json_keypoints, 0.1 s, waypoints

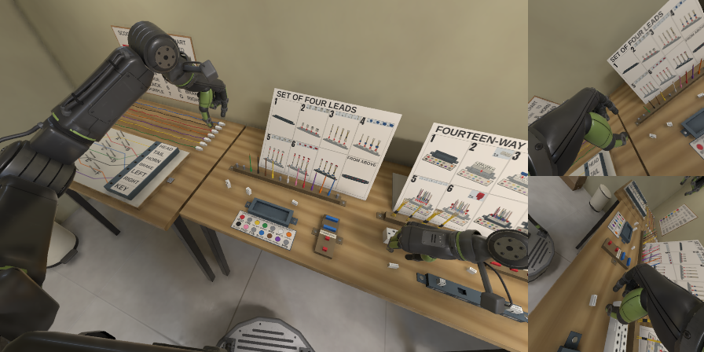R 354 -333 867, 18 -7 -98, 37 93 0, 15, tips 15 26 124, 15 68 126, 6 43 75, -10 40 66, -21 40 59. L 584 187 1100, 0 0 -100, -92 40 0, 25, tips 15 -18 125, 15 -72 125, 6 -44 75, -10 -40 66, -22 -39 60. Base. Head 6 49. Camera 101 7 1427, 65 7 -75, 10 -99 0
{"right": {"points": [332.4, -324.3, 984.9, 347.4, -349.0, 867.1, 360.3, -316.2, 867.1], "thumb": [15.1, 25.6, 124.3], "index": [15.4, 68.4, 125.6], "middle": [6.4, 43.3, 74.7], "ring": [-10.0, 40.3, 65.8], "little": [-21.2, 39.5, 59.4]}, "left": {"points": [583.7, 186.7, 1220.1, 562.8, 195.6, 1100.1, 604.3, 177.5, 1100.1], "thumb": [15.2, -17.9, 124.5], "index": [15.4, -72.3, 125.4], "middle": [6.4, -44.0, 74.6], "ring": [-10.0, -40.0, 65.8], "little": [-21.7, -38.8, 59.6]}, "base": [0.0, 0.0, 0.000], "head": [0.104, 0.850]}

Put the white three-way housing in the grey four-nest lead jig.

{"right": {"points": [364.9, -253.9, 985.4, 379.5, -278.2, 867.5, 392.8, -245.3, 867.7], "thumb": [15.3, 25.4, 124.3], "index": [15.2, 68.0, 124.9], "middle": [6.4, 44.1, 73.7], "ring": [-10.2, 40.9, 65.2], "little": [-21.9, 39.8, 58.2]}, "left": {"points": [584.0, 186.9, 1202.4, 567.0, 194.9, 1082.4, 600.4, 176.7, 1082.5], "thumb": [15.1, -20.6, 123.5], "index": [15.4, -68.2, 125.3], "middle": [6.4, -44.0, 74.5], "ring": [-10.1, -40.1, 65.7], "little": [-21.3, -38.9, 60.3]}, "base": [-0.3, 0.3, 0.000]}
